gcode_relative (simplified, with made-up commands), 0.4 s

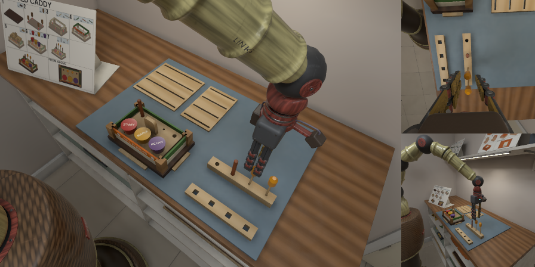R 655 -124 171, 1 2 -100, 91 41 1, 38. Base. Camera 358 -326 695, 32 52 -79, 87 -49 3

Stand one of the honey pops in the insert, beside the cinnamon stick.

G91 G1 X0.6 Y-1.6 Z-34.5 A0.4 B-0.1 C0.0 S37.8
